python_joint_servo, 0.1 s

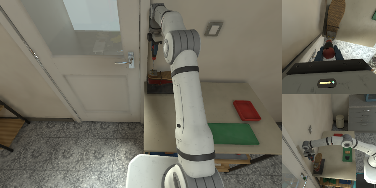R joints -11 50 50 0 79 80, 752 133 348, 2 0 -100, -93 -36 -2, 33. Torso joints 594. Base. Head 5 50. Camera -1 156 820, 64 5 -77, 8 -100 0
arm.servo_j([-0.192, 0.864, 0.875, -0.005, 1.380, 1.399])
arm.gripper.move(0.033)
torso.move(0.594)
base.move(0.000, 0.000, 0.000)
head.move(0.081, 0.880)

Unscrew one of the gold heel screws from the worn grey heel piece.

arm.servo_j([-0.192, 0.869, 0.879, -0.008, 1.374, 0.905])
arm.gripper.move(0.024)
head.move(0.082, 0.877)
